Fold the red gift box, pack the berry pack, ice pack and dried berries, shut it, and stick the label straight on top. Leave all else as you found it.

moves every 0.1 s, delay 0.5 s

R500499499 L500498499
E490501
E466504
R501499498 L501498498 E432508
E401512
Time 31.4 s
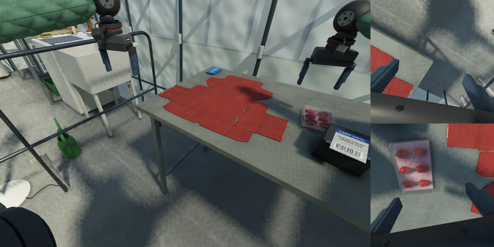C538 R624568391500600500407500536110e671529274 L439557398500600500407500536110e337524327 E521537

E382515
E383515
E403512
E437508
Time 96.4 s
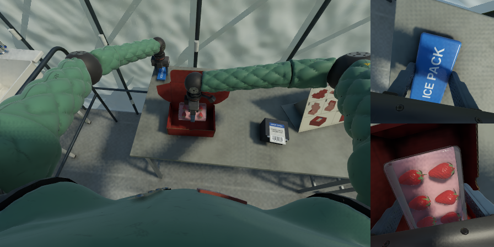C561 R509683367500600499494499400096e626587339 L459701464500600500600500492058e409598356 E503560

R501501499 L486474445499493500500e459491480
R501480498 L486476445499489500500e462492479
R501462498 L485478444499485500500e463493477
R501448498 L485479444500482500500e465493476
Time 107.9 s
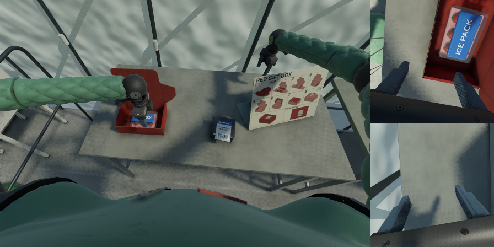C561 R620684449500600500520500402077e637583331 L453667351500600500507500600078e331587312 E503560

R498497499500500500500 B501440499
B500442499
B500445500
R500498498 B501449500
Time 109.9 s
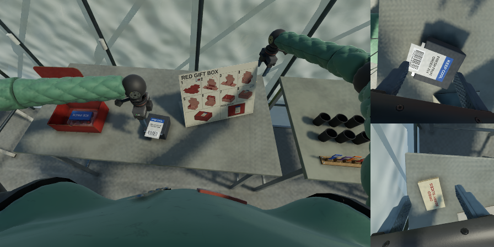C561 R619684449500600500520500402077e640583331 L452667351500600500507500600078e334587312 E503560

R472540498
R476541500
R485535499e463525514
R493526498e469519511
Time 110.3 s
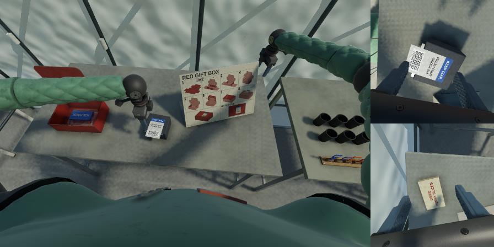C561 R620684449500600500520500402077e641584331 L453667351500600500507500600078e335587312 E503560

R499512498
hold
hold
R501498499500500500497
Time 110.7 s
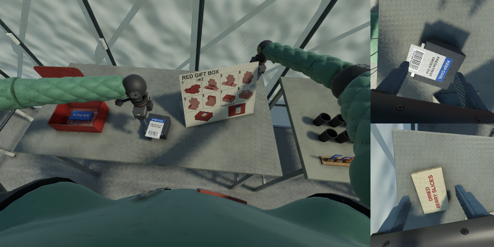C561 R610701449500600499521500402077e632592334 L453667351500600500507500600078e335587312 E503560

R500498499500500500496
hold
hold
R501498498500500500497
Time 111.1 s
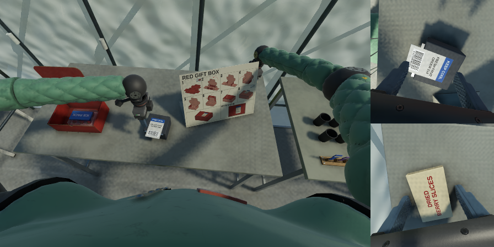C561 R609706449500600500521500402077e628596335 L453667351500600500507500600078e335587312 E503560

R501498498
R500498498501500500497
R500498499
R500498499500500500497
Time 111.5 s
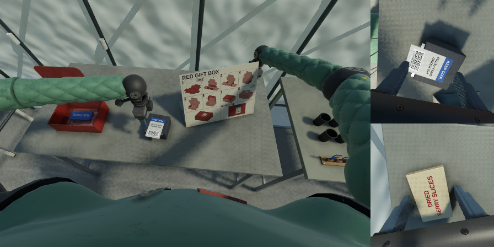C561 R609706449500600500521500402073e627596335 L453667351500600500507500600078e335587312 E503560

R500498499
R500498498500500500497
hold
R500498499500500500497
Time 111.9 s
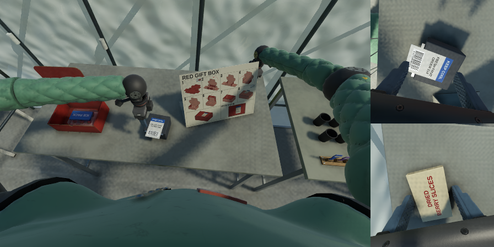C561 R609706449500600500521500402067e628596335 L453667351500600500507500600078e335587312 E503560

R500498499
R500498499500500500497
hold
R500498498500500500497
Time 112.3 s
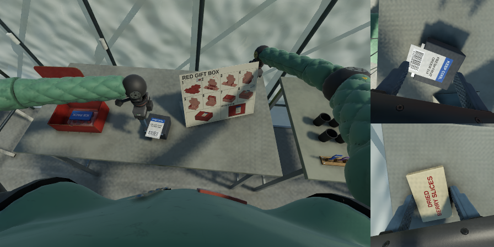C561 R609706449500600500521500402061e628596335 L453667351500600500507500600078e335587312 E503560

hold
hold
hold
R500484499
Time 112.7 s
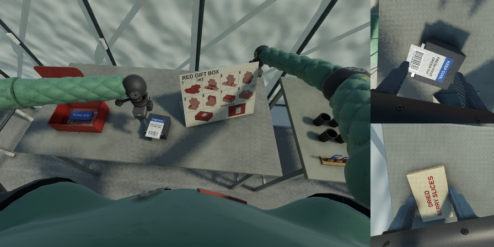C561 R609706449500600500521500402055e627596335 L453667351500600500507500600078e335587312 E503560

R500469500
R501454501e506481503
R501448500e507478504
R501452502e502481506
R500466501e496490506
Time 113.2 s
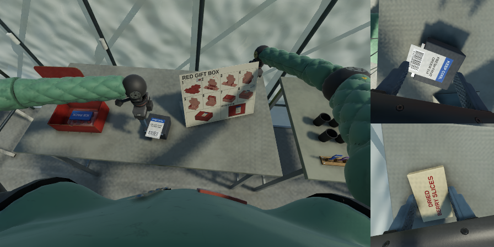C561 R609706449500600500521500402053e628596335 L453667351500600500507500600078e335587312 E503560

R500481500e492497506
Re489502507
hold
hold
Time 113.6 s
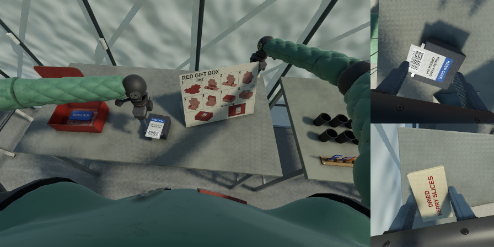C561 R609690450500600500521500402053e635587333 L453667351500600500507500600078e335587312 E503560

hold
hold
R501498498
R501498498
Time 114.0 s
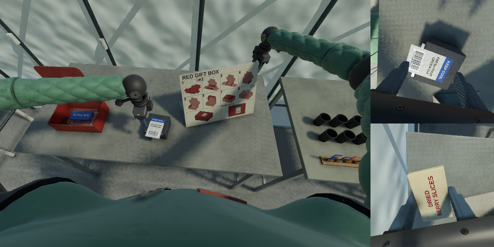C561 R609681451500600500521500402053e638583333 L453667351500600500507500600078e335587313 E503560

hold
hold
B500501500
B500504500
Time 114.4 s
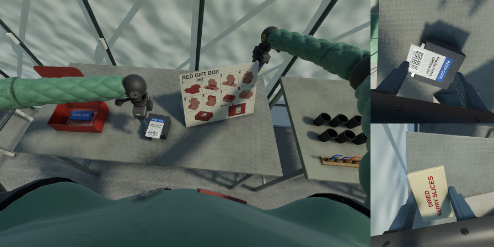C561 R609681450500600500521500402053e638582333 L453667351500600500507500600078e335587312 E503560

B500510500
B500516500
B500521500
B500526500
B499531500
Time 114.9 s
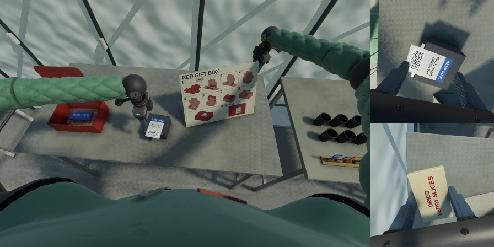C561 R609681450500600500521500402053e638583333 L453667351500600500507500600078e335587312 E503560

B499536500
B500540501
B500544501
B500548500
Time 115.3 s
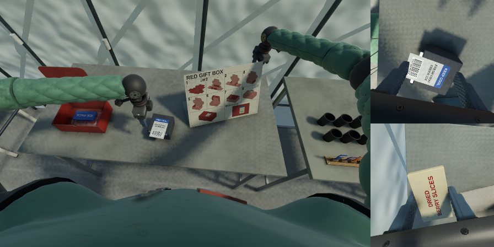C561 R609681450500600500521500402053e638582333 L452667351500600500507500600078e335587312 E503560

B499552500
B499556501
R498497498 B499557501
B500559501
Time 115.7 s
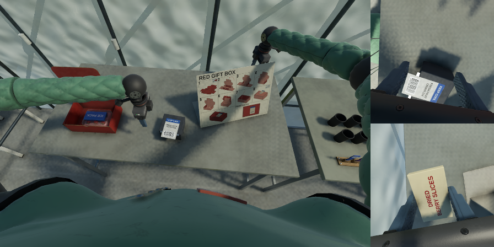C561 R609681450500600500521500402053e640582333 L452667351500600500507500600078e336587312 E503560

B500562501
B500564501
B499564500
B499565500
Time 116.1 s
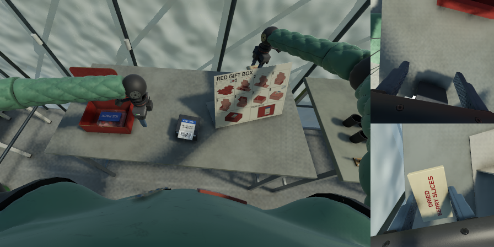C561 R609681450500600500521500402053e640583333 L452667351500600500507500600078e337587312 E503560

B499564500
B499564501
B499564501
B500560501
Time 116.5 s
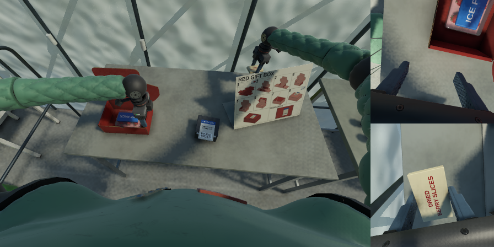C561 R609681450500600500521500402053e641583333 L453667351500600500507500600078e338587312 E503560

B500559501
B500557501
B499554500
B499552500
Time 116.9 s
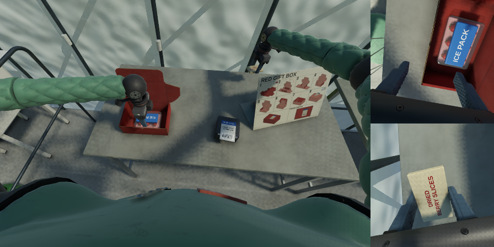C561 R609681450500600500521500402053e641582333 L453667351500600500507500600078e338587312 E503560

B500548500
B500543501
B500539501
B499535500
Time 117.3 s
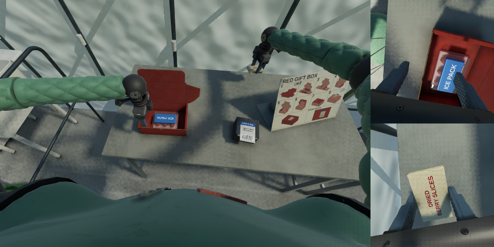C561 R610681450500600500521500402053e642583333 L453667351500600500507500600078e338587312 E503560

B500530500
B500524500
B500519500
B499515500
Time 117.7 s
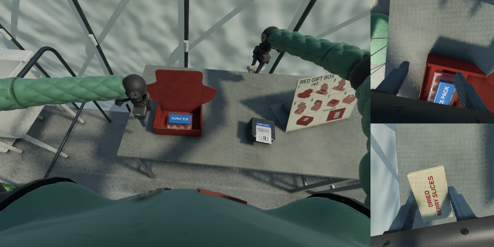C561 R610681450500600500521500402053e641582333 L453667351500600500507500600078e338587312 E503560

B500509500
hold
hold
hold
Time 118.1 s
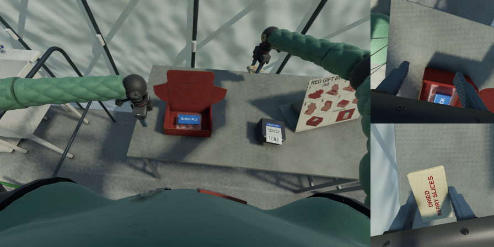C561 R610681450500600500521500402053e640583333 L453667351500600500507500600078e337587312 E503560

hold
hold
R498497495 L499496499500499499500
R493495480 L498480502502496496500
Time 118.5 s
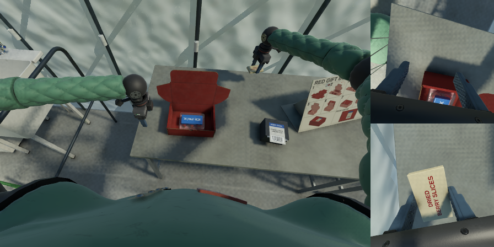C561 R610681450500600500521500402053e639583333 L453667351500600500507500600078e336587313 E503560

R489492464 L496463507504493492497
R487489452500502500500 L491457518507487485500
R484488446e527494477 L486461528509481479497
R482488444500503500500e524493479 L483475536510478476500
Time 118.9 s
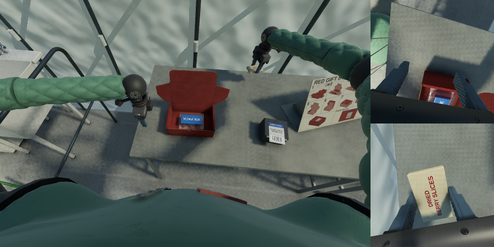C561 R609681450500600500521500402053e638582333 L453667351500600500506500600078e335587312 E503560

R481489444500503500500e522494479 L482488541511477474497
R481490445499504501500e520496479 L483501544512477474500
R480490446499504501500e518497480 L486508544512477474497
R478489447499504500500e515498482 L489513545511478475500
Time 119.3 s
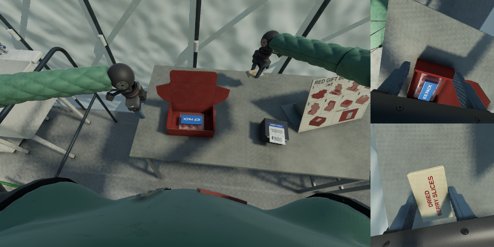C561 R604678435500600500519500402053e649580324 L450653356515598508492493599072e328581305 E503560

R476490448499504500500e512498485 L493516544511478475497
R474490448499505500500e509499487 L498521545511479477500e510535500
R472490450499505501500e507500490 L504524542510481479497e517543507
R468490452500504501500e503501495 L510522535507486485500e520545510
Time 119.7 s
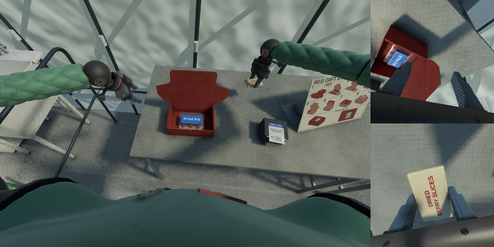C561 R597674413500600501514501401053e662576314 L443649375542584533456488589066e318576289 E503560

R466491454500504500500 L512518524504492491500e519540509
R462491454499504500500 L509510514503496496500
R460491457499504500500
R457492462500504500500
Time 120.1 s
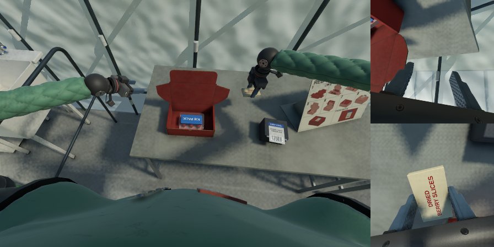C561 R586670392501600500508500400053e669574305 L441657393554561558429496570060e317584283 E503560

R453494466500504500500 L500500498500500500500
R449497472500504501500e475514527
R446500480499503501500e469515533
R445503490499502500500e463518537
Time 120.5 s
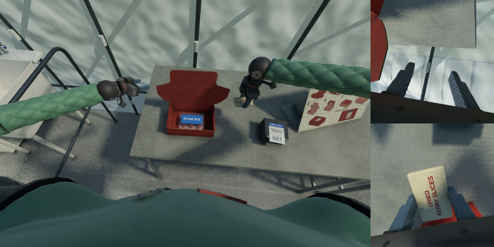C561 R571667373500600500502500400053e671575302 L444662403554551567422501562060e323598285 E503560

R443506497500502500500e457520539
R444508505
R445510510
R450514513
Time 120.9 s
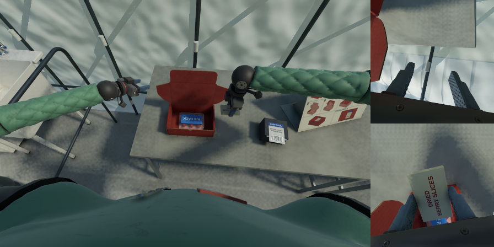C561 R551665361500600501496501400053e665579309 L444663403554551567422501562060e324599285 E503560

R454517514 L502498498
R466518512e463514520
R479516509
R491510504
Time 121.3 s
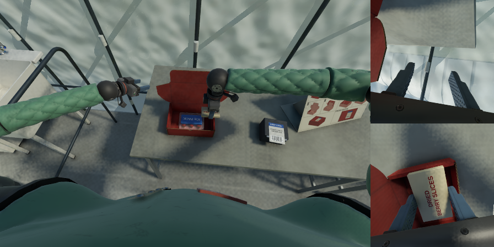C561 R528668360500600500494500400053e649587324 L444663403554551567422501562060e324599285 E503560

R498504500
hold
hold
hold
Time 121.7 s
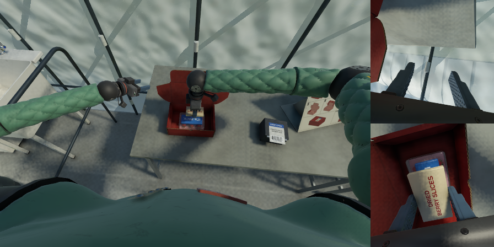C561 R511676366500600500494500400053e632594334 L445663402554551567422501562060e325599285 E503560

hold
hold
R500499500
hold
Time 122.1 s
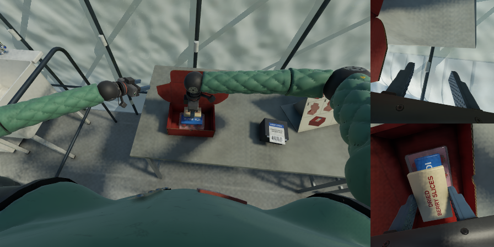C561 R509678367500600500494500400053e628596336 L445663402554551567422501562060e325599285 E503560

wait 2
R502518499
R503536498
R503539497
R502528499500500500522
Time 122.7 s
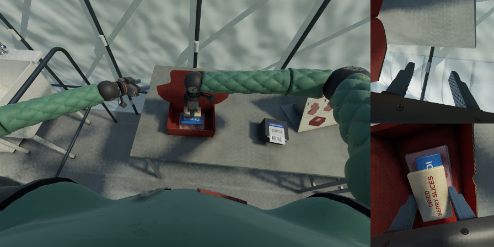C561 R509678367500600500494500400053e628596336 L445663403554551567422501562060e325599285 E503560

R501514499
R501504499
hold
hold
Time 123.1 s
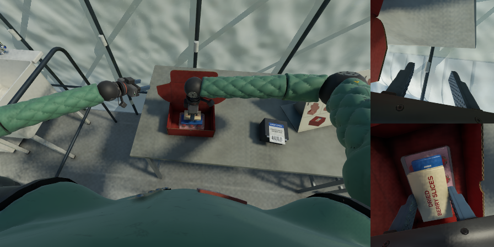C561 R509688367500600500494500400053e627600334 L445663403554551567422501562060e325599285 E503560

hold
hold
hold
R501495499
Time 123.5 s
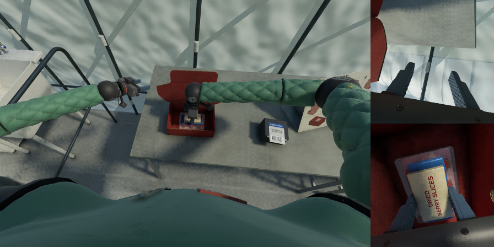C561 R509694367500600500494500400053e626604333 L445663402554551567422501562060e325599285 E503560

R501480497e500491505
R501463495e504483507
R505451489e511478504
R510447482500500501500e517478499
R518448474500500502500e527477492
